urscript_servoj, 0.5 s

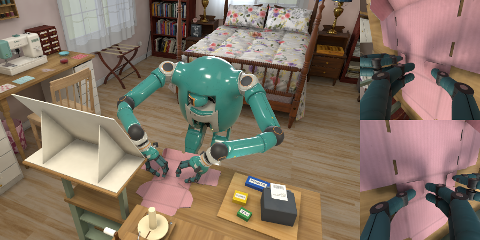R joints 84 42 -51 77 90 -75 -49, 581 -40 28, -1 48 -88, -7 87 48, 18, tips 0 -17 144, 12 18 146, -12 18 147. L joints 76 51 -45 87 96 -65 -46, 569 66 43, 6 -65 -76, -5 76 -65, 32, tips 0 31 148, 12 -18 146, -12 -18 147. Torso joints 402. Base. Camera 1393 394 884, -79 -33 -52, -39 92 1
servoj([1.4743, 0.7385, -0.8918, 1.3407, 1.5624, -1.3050, -0.8565]) # right
rq_move(219) # right
set_thumb([0.000, -0.017, 0.144]) # right
set_index([0.012, 0.018, 0.146]) # right
set_middle([-0.012, 0.018, 0.147]) # right
servoj([1.3179, 0.8896, -0.7930, 1.5146, 1.6711, -1.1387, -0.7950]) # left
rq_move(191) # left
set_thumb([0.000, 0.031, 0.148]) # left
set_index([0.012, -0.018, 0.146]) # left
set_middle([-0.012, -0.018, 0.147]) # left
set_torso([0.402])
set_base([0.000, 0.000, 0.0000])

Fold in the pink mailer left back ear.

servoj([1.4473, 0.7596, -0.8084, 1.2911, 1.6987, -1.3509, -0.9284]) # right
rq_move(160) # right
set_thumb([0.000, -0.046, 0.150]) # right
servoj([1.3986, 0.8869, -0.8208, 1.4720, 1.6854, -1.2581, -0.7386]) # left
rq_move(204) # left
set_thumb([0.000, 0.023, 0.147]) # left
set_index([0.012, -0.018, 0.147]) # left
